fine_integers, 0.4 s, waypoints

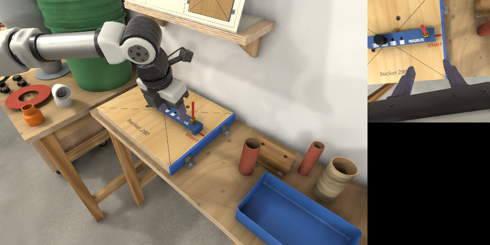R 767 -44 163, 30 0 -96, 0 -100 0, 58. Base. Camera 440 -344 534, 57 46 -68, 61 -79 -3
76663,-4373,16301,31061,-10,4701,5843,0,0,0

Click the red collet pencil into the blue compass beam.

76160,-4301,16730,31073,1,4619,5843,3,6,-1
